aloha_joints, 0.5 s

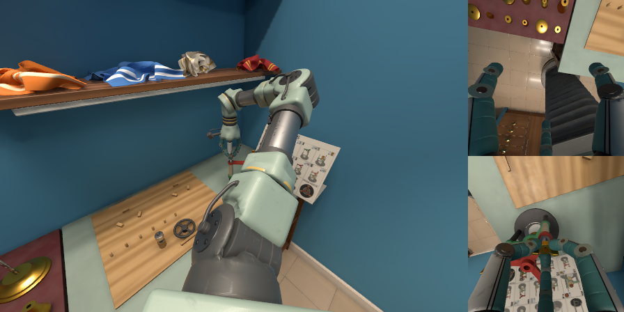R joints 42 126 -70 86 -87 86 -158, 115 -723 242, 0 0 -100, 7 -100 0, 15, tips 0 -16 145, 12 7 145, -15 8 146. L joints 111 9 -89 90 -108 116 -46, 452 -29 325, 0 0 -100, 0 -100 0, 142, tips 0 82 147, 71 -41 147, -71 -41 147. Torso joints 378. Base. Head -84 32. Camera 33 -93 634, 9 -84 -53, -99 -10 0
[1.931, 0.157, -1.550, 1.569, -1.886, 2.018, -0.811, 1.00, 0.000, 0.082, 0.147, 0.071, -0.041, 0.147, -0.071, -0.041, 0.147, 0.734, 2.194, -1.214, 1.504, -1.513, 1.503, -2.759, 0.11, 0.000, -0.016, 0.145, 0.012, 0.007, 0.145, -0.015, 0.008, 0.146, 0.378, 0.000, 0.000, 0.000, -1.466, 0.560]

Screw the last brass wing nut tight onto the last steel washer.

[1.931, 0.157, -1.550, 1.570, -1.886, 2.018, -0.811, 1.00, 0.000, 0.082, 0.147, 0.071, -0.041, 0.147, -0.071, -0.041, 0.147, 0.743, 2.190, -1.230, 1.507, -1.514, 1.489, -2.752, 0.00, -0.001, -0.007, 0.141, 0.000, 0.001, 0.138, 0.000, -0.001, 0.137, 0.378, 0.000, 0.000, 0.000, -1.466, 0.560]
